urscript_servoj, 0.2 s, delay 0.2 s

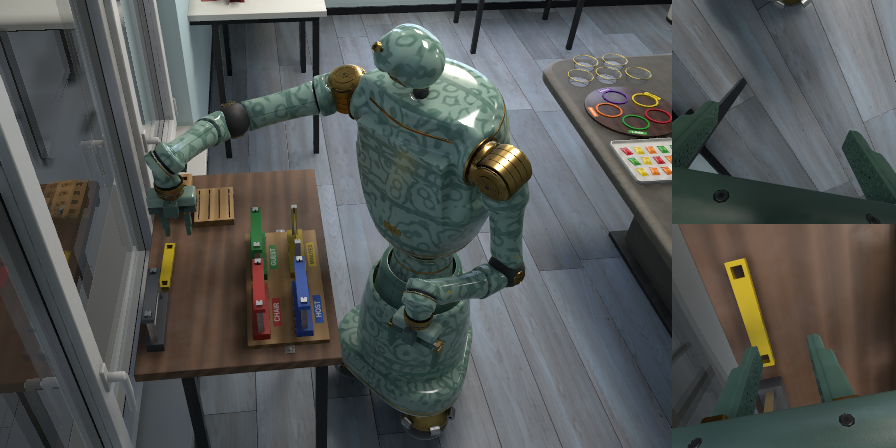R joints 83 39 -59 72 117 -129 21, 605 -313 909, 0 1 -100, -79 62 1, 41. L joints -3 9 -7 125 61 -140 76, 318 234 685, 0 0 -100, -18 98 0, 110. Torso joints 255. Base. Camera 1183 825 2029, -52 -53 -67, -72 69 2
servoj([1.4413, 0.6766, -1.0310, 1.2514, 2.0344, -2.2470, 0.3704]) # right
rq_move(160) # right
servoj([-0.0578, 0.1568, -0.1287, 2.1812, 1.0635, -2.4463, 1.3278]) # left
rq_move(0) # left
set_torso([0.255])
set_base([0.000, 0.000, 0.0000])

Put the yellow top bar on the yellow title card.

servoj([1.3780, 0.5503, -0.9669, 0.9204, 1.7541, -2.0440, 0.0353]) # right
set_base([0.000, 0.000, 0.0003])
